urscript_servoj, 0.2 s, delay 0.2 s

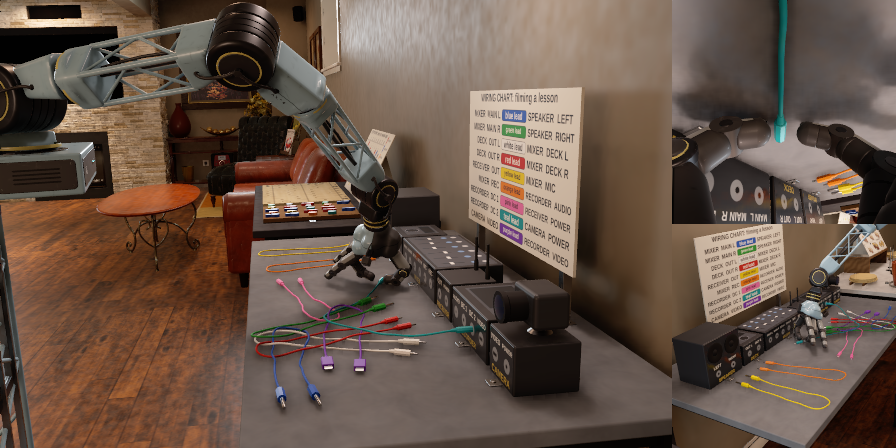R joints 38 78 47 87 -46 28 -123, 826 14 11, 18 39 -90, -77 62 12, 22, tips 0 -24 158, 30 124 157, 0 22 160, -30 124 157. Torso joints 643. Camera 285 -1398 469, 29 94 -20, 95 -30 -3
servoj([0.6576, 1.3658, 0.8117, 1.5171, -0.8000, 0.4912, -2.1399])
rq_move(218)
set_thumb([0.000, -0.024, 0.158])
set_index([0.030, 0.124, 0.157])
set_middle([0.000, 0.022, 0.160])
set_ring([-0.030, 0.124, 0.157])
set_torso([0.643])

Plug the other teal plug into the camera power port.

servoj([0.6542, 1.3758, 0.8049, 1.5119, -0.8043, 0.4837, -2.1413])
